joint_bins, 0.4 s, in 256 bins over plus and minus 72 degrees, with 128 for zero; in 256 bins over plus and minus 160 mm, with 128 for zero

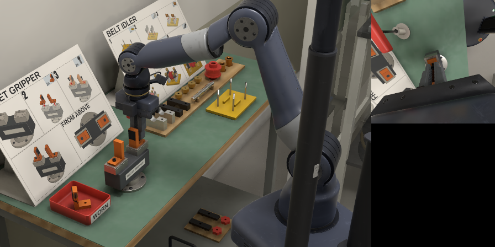R joints -33 34 78 0 68 -83, 461 261 1029, 0 0 -100, -90 -43 0, 9. Torso joints 530. Base. Camera -770 936 1934, 70 -47 -53, -56 -83 1

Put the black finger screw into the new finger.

128 129 129 128 126 128 0 128 128 128 128
